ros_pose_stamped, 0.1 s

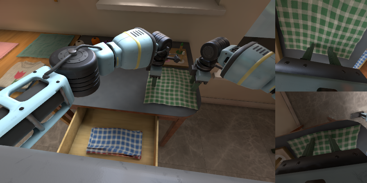R 614 -221 776, 0 1 -100, -100 4 0, 45. L 618 -27 778, -1 -1 -100, -100 4 1, 46. Base. Head 7 54. Camera 202 9 1252, 58 7 -81, 12 -99 0
right_pose: {position: {x: 0.6142, y: -0.2210, z: 0.7756}, orientation: {x: -0.692, y: 0.722, z: 0.004, w: 0.003}}
right_gripper: {position: 0.0449}
left_pose: {position: {x: 0.6182, y: -0.0270, z: 0.7776}, orientation: {x: 0.691, y: -0.723, z: -0.001, w: 0.007}}
left_gripper: {position: 0.0457}
base: {forward: 0.0000, left: 0.0000, turn_left: 0.000}
head: {pan: 0.120, tilt: 0.950}

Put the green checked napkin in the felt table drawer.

right_pose: {position: {x: 0.6137, y: -0.2208, z: 0.7752}, orientation: {x: -0.692, y: 0.722, z: 0.003, w: 0.004}}
left_pose: {position: {x: 0.6185, y: -0.0268, z: 0.7770}, orientation: {x: 0.692, y: -0.722, z: 0.000, w: 0.005}}
